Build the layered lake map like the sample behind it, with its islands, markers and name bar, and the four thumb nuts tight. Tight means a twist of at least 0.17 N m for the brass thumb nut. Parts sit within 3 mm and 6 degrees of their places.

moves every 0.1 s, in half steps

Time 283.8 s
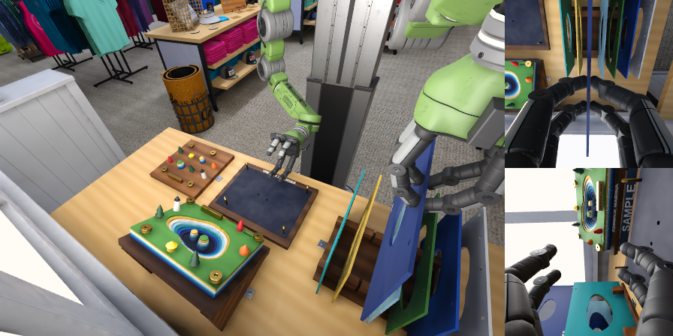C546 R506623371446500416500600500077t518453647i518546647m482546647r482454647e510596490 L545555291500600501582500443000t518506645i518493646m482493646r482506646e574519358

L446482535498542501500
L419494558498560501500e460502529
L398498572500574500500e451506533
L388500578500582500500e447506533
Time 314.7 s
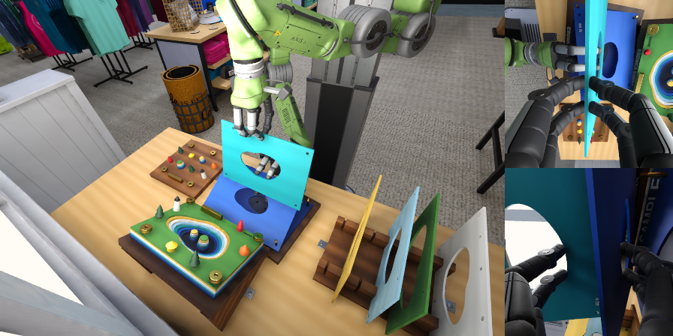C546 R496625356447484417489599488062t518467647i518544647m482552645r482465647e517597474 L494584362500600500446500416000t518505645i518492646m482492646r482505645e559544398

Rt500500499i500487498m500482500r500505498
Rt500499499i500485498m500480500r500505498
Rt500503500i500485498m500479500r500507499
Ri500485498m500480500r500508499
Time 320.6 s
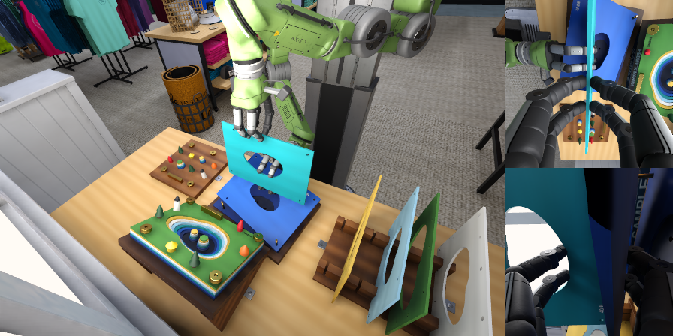C546 R498625358446492416496600493050t518468646i518534646m482535646r482468646e516597479 L494584362500600500446500416002t518508646i518490647m482490646r482508647e559544398

Lt500502499i500499499m500499499r500501498
Lt500505500i500496500m500496500r500506500
Lt500506501i500495500m500495500r500507500
Rm500479495r500528491
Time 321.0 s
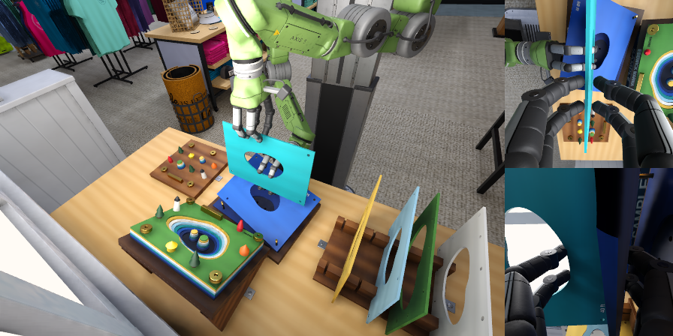C546 R498625358446492416496600493050t518468646i518534646m482536646r482468646e516597479 L494584362500600500446500416011t518513646i518486646m482486646r482513646e559544398

Li500498500r500503500
Lm500499501
hold
L503498501
L503486501
L503474501
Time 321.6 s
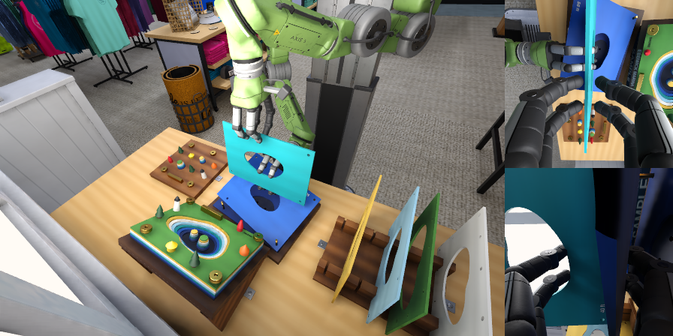C546 R498625358446492416496600493050t518468646i518534646m482536646r482468646e516597479 L494583362500600500446500416013t518514646i518485646m482485647r482515646e559543398

L504466500500498500500
R501498502502500499500 L512466492500492500500
R502498505510500493500 L535482471500478500500
R503498512522502486500 L562504446500462500500
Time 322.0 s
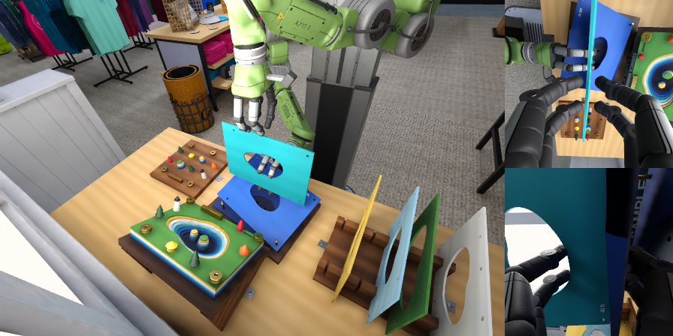C546 R498625358446496416498600496050t518468646i518534646m482536646r482468646e516597480 L497578359500600500452500412013t518514646i518485646m482485647r482515646e560539397

R505498517537502475500 L591518418500442500500
R508498523549502467500i499470491 L611522400500428500500
R511498526556500464500 L620524392500422500500
R512500527560500462500 L622526391500420500500
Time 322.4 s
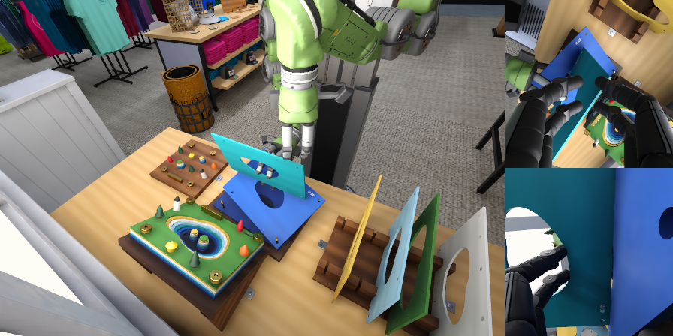C546 R499625362447532421519595526050t518466646i518532646m482534646r482466646e515596486 L519582339499600500500500400013t518514646i518485646m482485647r482515646e570545391

R511508530565498458500t501520495m499483497 L621526389499422498500
R510514533570498456500i499478492m499489498r499535490e516498447 L620526390499422498500e537510451
R511520535576496455500i499483494m499495500r499540490 L620526390499420498500
R513526534582496453500t500535493i499495498m500491497r499545489 L616526391497422499500
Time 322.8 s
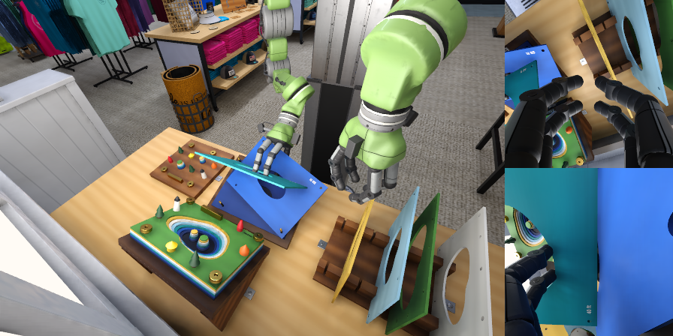C546 R500624366461569439540573555053t518448646i518517643m482519643r482446646e517596480 L544588315499600501555501416013t518515646i518485646m482485647r482515646e579549380

R513532534587496450500t500538494i499500500r499550490 L604524403497432499500
R514534531589494449500t500544494i500491496 L583520421497446499500
R504526520579494456500t501529494r500546489e491488392 L551526451499468498500e516504471
R502504510562498462500t500493504i500513504m500509504r500493504 L523530477499484498500
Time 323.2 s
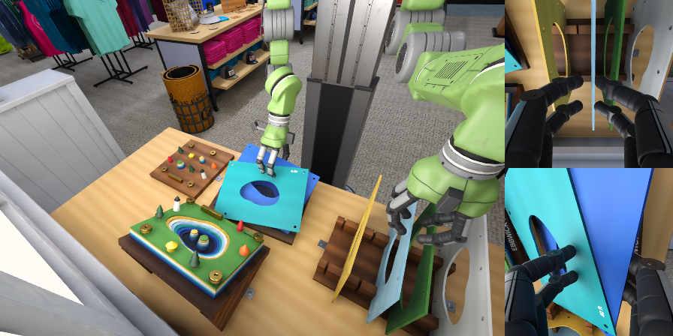C546 R503628372485596476553528580025t518476643i518517642m482521643r482476643e517595460 L562594298499600501583501445013t518515646i518485646m482485647r482515646e584551370

R505528517549500472500t500494504i500514505m500510504r500494505 L505522498
R502530510531502482500t500496504i500510504m500507503r500496505 L500508504
Rm500497500
Rt500502501i500495500m500491499
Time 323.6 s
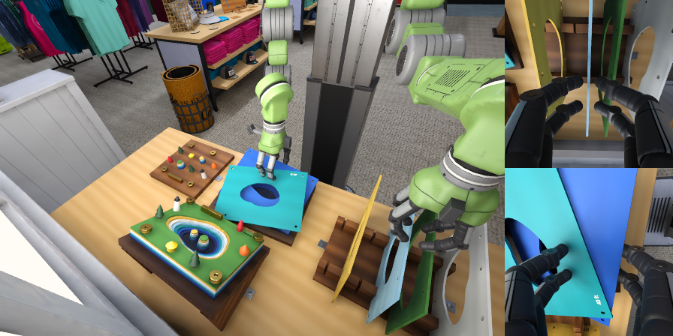C546 R504631375496600493555508583055t519467648i518539648m482539649r482469647e515593452 L563597298500600500585500447013t518515646i518485646m482485647r482515646e585553369

R500500500500500500500i500492499m500488498r500501502
R500500500t500504500i500489498m500486498r500502502 L500500500
Rt500504500i500488498m500485497r500503501
Rt500504499i500488498m500485497r500504500
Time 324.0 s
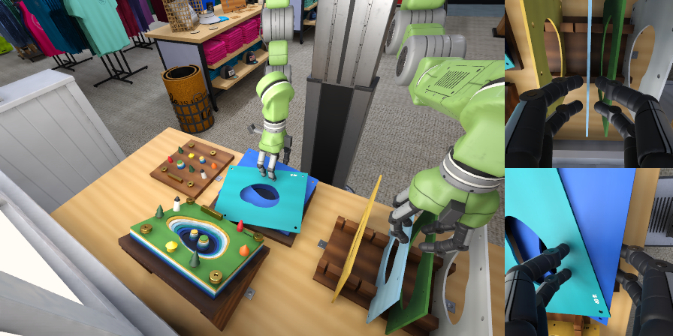C546 R505630374495599490554511584051t519469648i518536648m482537648r482468648e515593453 L563597298500600500585500447013t518515646i518485646m482485647r482515646e585553369

Ri500487498m500483497r500505500
Rt500505498i500487497m500483496r500506499
Rt500505499i500486497m500482496r500507499
Rm500482495r500509498
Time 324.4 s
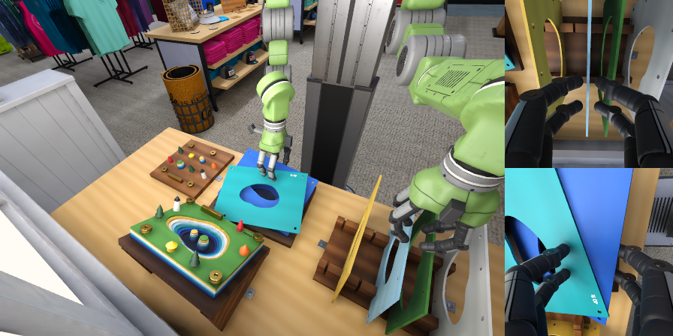C546 R505630374495599490554511584047t519470647i518533647m482534648r482466648e515593453 L563597298500600500585500447013t518515646i518485646m482485647r482515646e585553369

Rt500503499i500489497m500484495r500507498 Lt500502500i500498500m500499500r500501500
Rt500499499i500493497m500488496r500504498 Lt500508500i500493500m500493500r500507500
R496506502t500498499r500503499 Lt500513500i500487500m500488500r500512500
R497508503502502499500i500495498r500503499 Lt500516500i500483500m500483500r500517500
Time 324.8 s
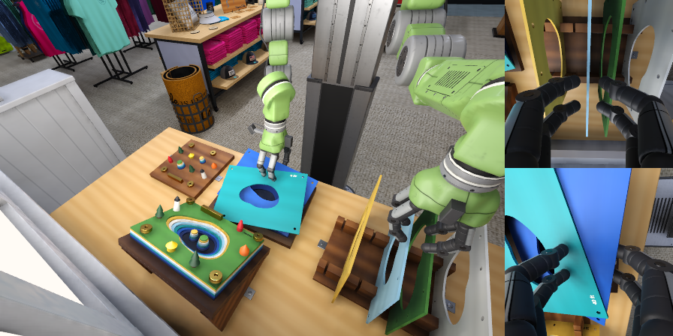C546 R505630374494599490554511584047t519468646i518531646m482532647r482466647e515593453 L563597298500600500585500447026t518522646i518479646m482479647r482520646e585553369

R497510503499502503500t499498500i500496498m500490496 Lt500517500i500482500m500482500r500519500
R498512505495502504500i500498499m500491497 Lt500514500i500485500m500485500r500515500
R498514505494502505500m500493497 Lt500508500i500491500
R499514507492502506500t500499500i500501500m500494498
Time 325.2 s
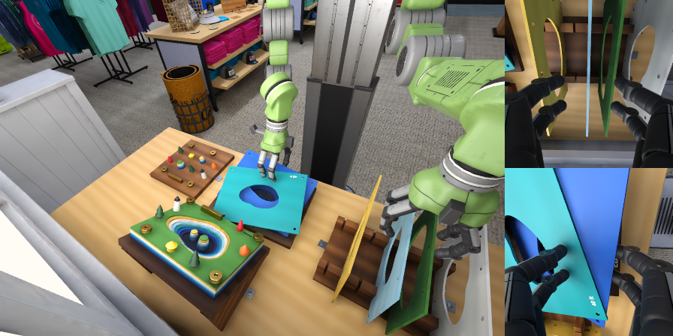C546 R505632375491598485553518583047t518466646i518529645m482530645r482465646e516594458 L563597298500600500584500447062t518540646i518461646m482461647r482539646e585553370

R501514506492502506500m500495499
R501512506490502507500i500503501m500497500
R502512505491502509500i500504502r500504500
R502512505489500509500m500499501
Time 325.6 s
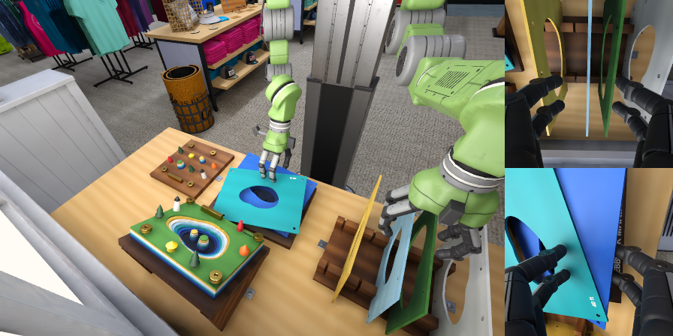C546 R505635375485596478553527580050t518466646i518532646m482530645r482467646e517595464 L563597298500600500584500447064t518540646i518460646m482460647r482540646e585553370

R503510507488500508500i500503501m500500501
R503510507490500507500m500500501r500501500
R503510507490500507500m500501500 L497498503
R502508505490500507500 L483498512500508500500
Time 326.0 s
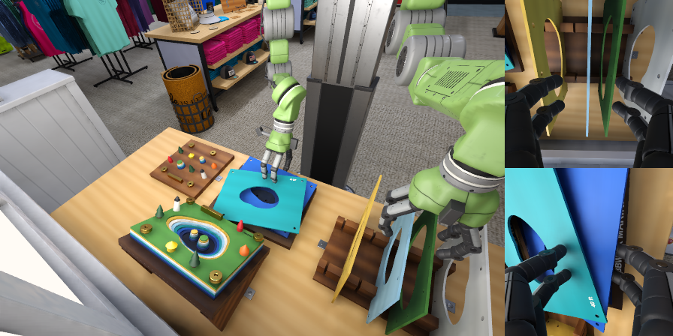C546 R505637376479593470551536578053t518466646i518534647m482531646r482468646e517596470 L563597298500600500585500447064t518540646i518460646m482460647r482540646e585553370

R502504505493500503500m500501500r500499500 L463498525497518499500
R504502509496500502500m500502500r500498500 L434498543495534498500
R505502515m500503500 L406498559492548497500
R507500521 L389500569492556497500
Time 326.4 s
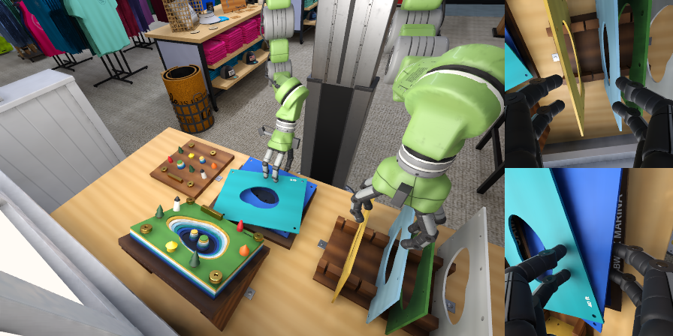C546 R506638377477592467550540577053t518466646i518534647m482533646r482466646e517596474 L550597305501600497570497428064t518540646i518460646m482460647r482540646e580555376

R511498524r500499500 L384500574492560497500
R512494521 L382498574492562497500
R510490517504500498500 L384498574491560500500
R505476511510500493500 L383500572491560500500
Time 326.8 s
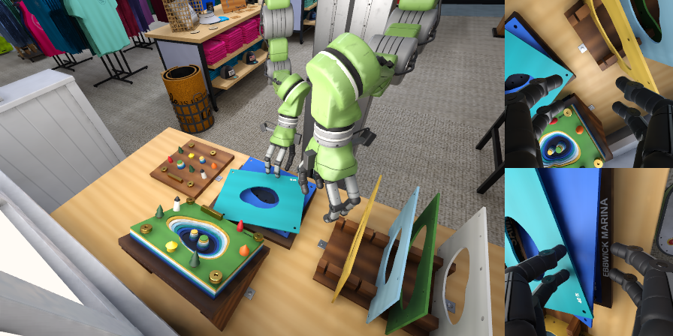C546 R508637382478592468550539577053t518466646i518534647m482534646r482466646e517596477 L524597321501599490532490406064t518540646i518460646m482460647r482540646e571556385

R500460504515500489500t501498500i500501499m500502500r500499500 L385502571492562497500
R491456504518500487500t501493500i500507499m500507500r500493500 L387506570492560497500
R481460506519500489500t500491500i500509500m500509500r500491500e499500468 L392514568493556499500e456496524
R453470517517500490500e493496466 L414534553496544500500e468504521
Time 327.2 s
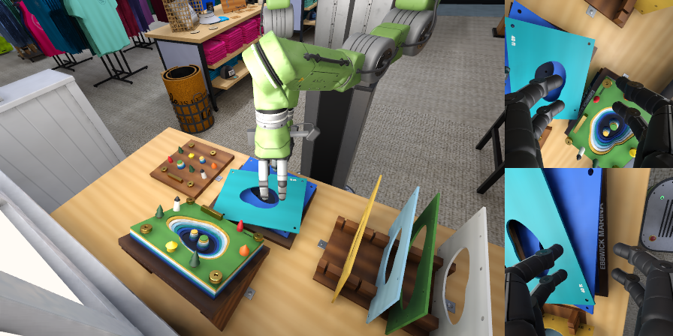C546 R507629383486597478553526581063t519460646i518539646m482539646r482461646e517595469 L500599335498599484488484402064t518540646i518460646m482460647r482540646e561556390

R418484532516500491500e488498479 L442554537496530502500
R388492543514502492500 L471568519496516502500
R371494551514502492500 L492574508
R363494552516500491500 L503576501501500502500
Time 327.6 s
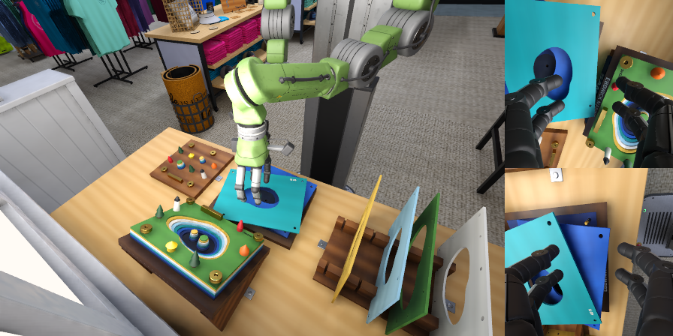C546 R485626391493599489555513583071t518457646i518543647m482543646r482457646e514595465 L491612340496598482473482405064t518540646i518460646m482460647r482540646e558561393

R363496552516500493500 L504574500
R371496549516500493500 L504560500
R384494545515500493500 L503542501
R415494536509500496500 L503522501
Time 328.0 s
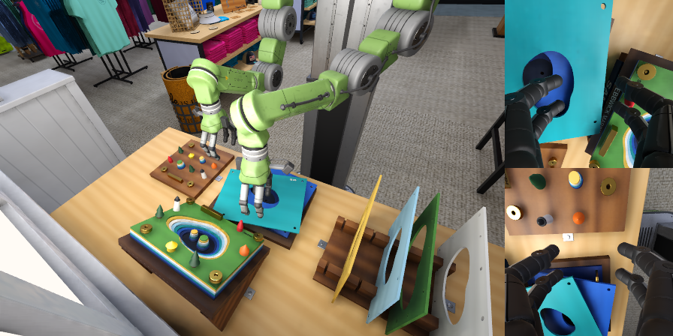C546 R458626402500600499555500584071t518457646i518543647m482543646r482457646e504591458 L491626340496598483474483405064t518540646i518460646m482460647r482540646e559566393

R453496523506500499500 L503508501
R483496512
hold
R503498501
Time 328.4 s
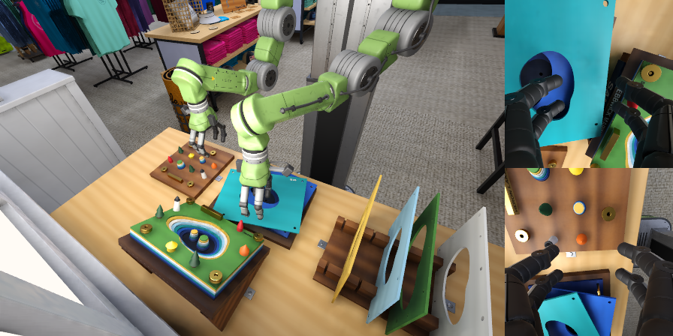C546 R451625405501600502555498584071t518457646i518543647m482543646r482457646e500589456 L491627340495598483474482405064t518540646i518460646m482460647r482540646e559566393

hold
Lt500501500i500499500m500499500r500501500
L502500499t500502500i500498500m500498500r500502500
L504502498504500498500
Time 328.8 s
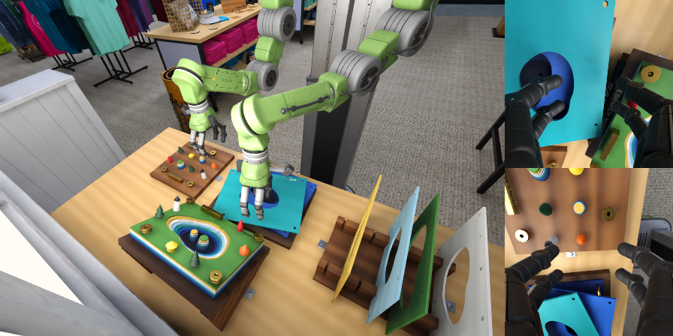C546 R451626405501600502555498584071t518457646i518543647m482543646r482457646e500589456 L491627340495598483474482405065t518541646i518459646m482459647r482541646e559566393

L505510496510500498500
L506516493514500496500
L506518489515500495500
L507520486517500495500
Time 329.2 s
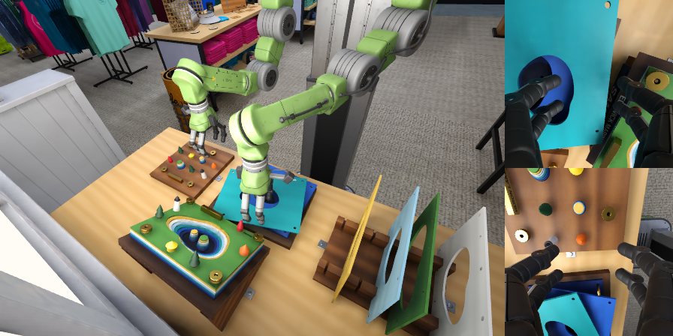C546 R451625405501600502555498584071t518457646i518543647m482543646r482457646e500589456 L492630338498600492473492404067t518542646i518458646m482458647r482542646e556564389

L506520489517502495500
L505518491515502495500
L505516496510500498500
L503516501
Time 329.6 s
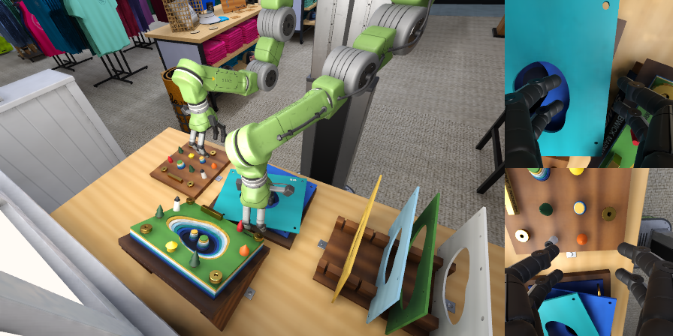C546 R451626405501600502555498584071t518457646i518543647m482543646r482457646e500589456 L493635336502600503473503404067t518542646i518458646m482458647r482542646e552560382

L503516501
L501514502
L500508500
L502504499
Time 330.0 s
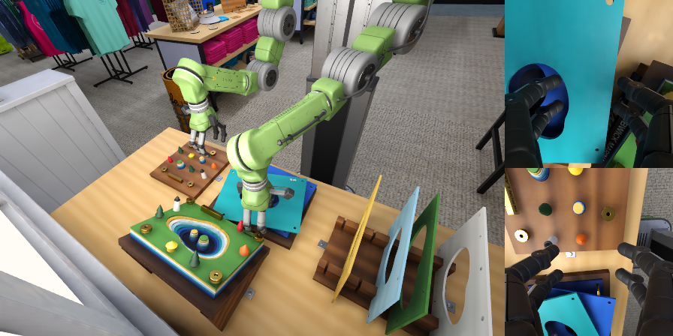C546 R451625405501600502555498584071t518457646i518543647m482543646r482457646e500589456 L493638337502600503473503404068t518542646i518458646m482458647r482540646e551560382

Lr500503500
Lr500504501
hold
Lt500499500i500501500m500501499r500501500
Lt500493500i500507500m500507500r500495500
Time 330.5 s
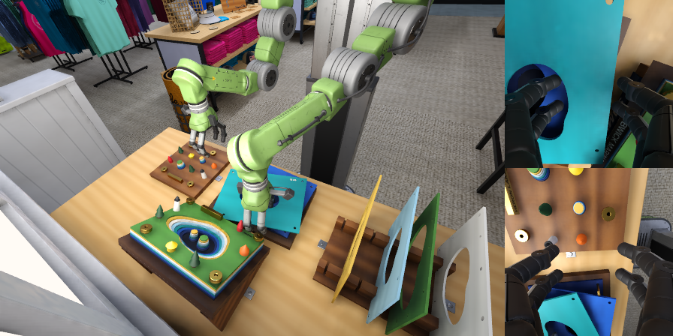C546 R451625405501600502555498584071t518457646i518543647m482543646r482457646e500589456 L493638337502600503473503404067t518541646i518459646m482459646r482539647e551561382

Lt500488500i500512500m500512500r500494500
Lr500495500
Lt500501500i500498500m500505500r500500499
Lt500494499i500509499m500507499r500491499
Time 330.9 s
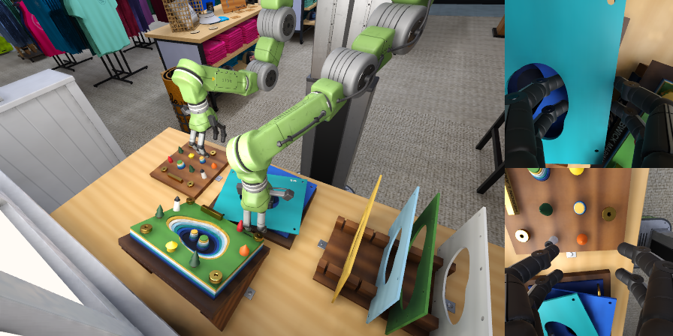C546 R451626405501600502555498584071t518457646i518543647m482543646r482457646e500589456 L492638336502600503473503404059t518537647i518462647m482466647r482536647e551560382

Lt500484496i500522495m500520495r500478495
Lt500475493i500535490m500531490r500466490
Lt500475493i500536489m500533488r500466489
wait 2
L503496503
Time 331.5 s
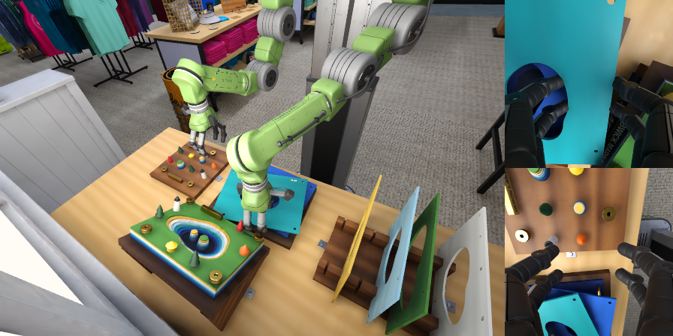C546 R451626405501600502555498584071t518457646i518543647m482543646r482457646e500589456 L493638336502600503473503404054t518534646i518464646m482468646r482534646e551560382

L504496505500504500500
L508494508498508501500
L511490510499512503500
L515490513499516503500
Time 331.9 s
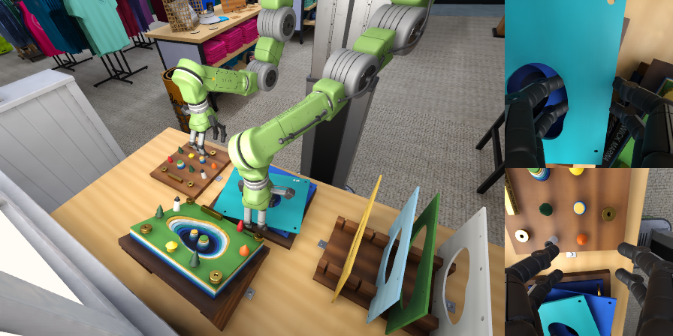C546 R451626405501600502555498584071t518457646i518543647m482543646r482457646e500589456 L493637338501600502468502405054t518534646i518464646m482468646r482534646e553562384

L516488512498518501500
L515488513498518501500
L515486513498516501500
L516482511500514500500
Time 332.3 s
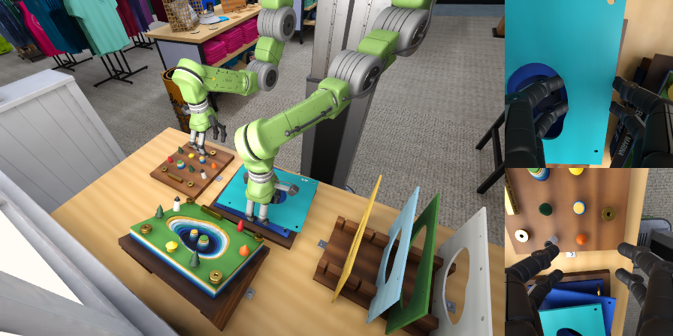C546 R451626405501600502555498584071t518457646i518543647m482543646r482457646e500589456 L496635340501600500456500410054t518534646i518464646m482468646r482534646e557564387

L516474506501512502500
L521454502
L525436498500504500500
L528424494
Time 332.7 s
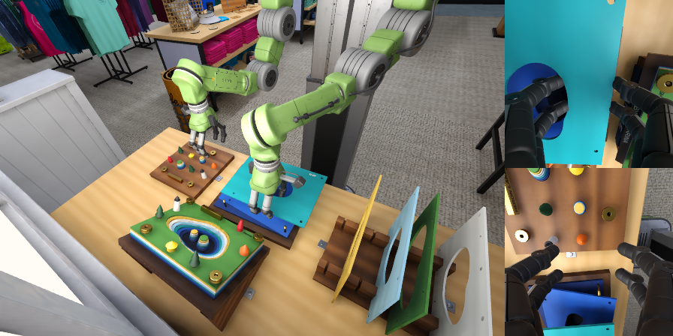C546 R451626405501600502555498584071t518457646i518543647m482543646r482457646e500589456 L500626340499600500450499413054t518534646i518464646m482468646r482534646e561563389

L531420495502504499500
L531418495
R505498498 L534418492501502497500
R517500490502500499500 L545420484501502497500
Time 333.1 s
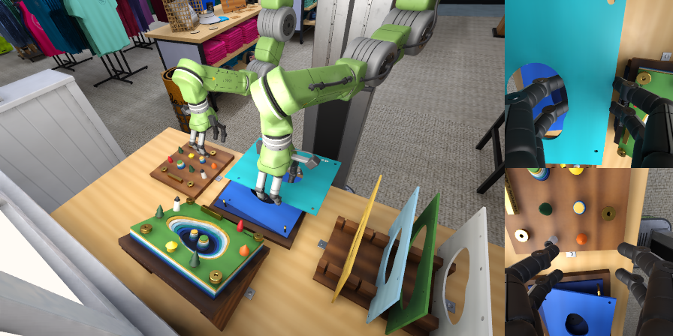C546 R451626404501600502555498584071t518457646i518543647m482543646r482457646e500589456 L506609339499600500448500414054t518534646i518464646m482468646r482534646e565557389

R534500483504502498500 L561428475502504499500
R560502467505502498500 L578448463
R581504455506502495500e509494491 L593466454e539474489
R593506448506502495500 L600482449
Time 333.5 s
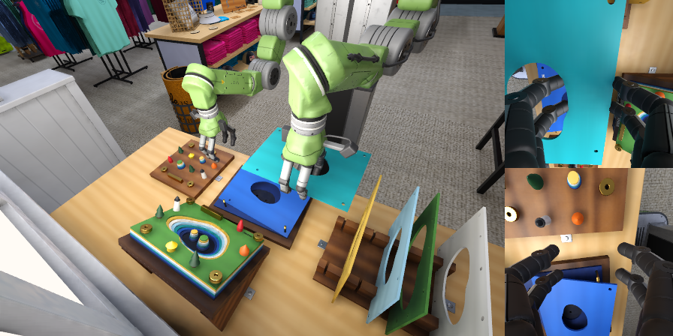C546 R462627398503600506556493583071t518457646i518543647m482543646r482457646e503587454 L521598332499600500447500415054t518534646i518464646m482468646r482534646e572552388

R596506444508504494500 L600492449
R596508444508504492500 L596500451
R596506444508502492500 L592498450499500498500
R596506444508502492500 L590498451
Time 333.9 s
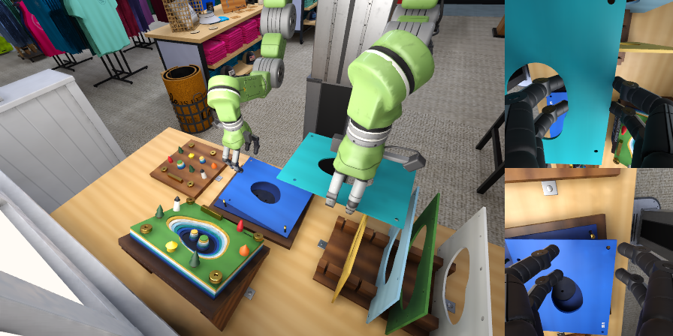C546 R483628386507599512557486581071t518457646i518543647m482543646r482457646e507584448 L542597320499600501447500415054t518534646i518464646m482468646r482534646e580550386

R592506446506504493500 L587496455
R585506451506504493500 L571496464
R577504457506502495500 L552496475
R553500472 L527498488
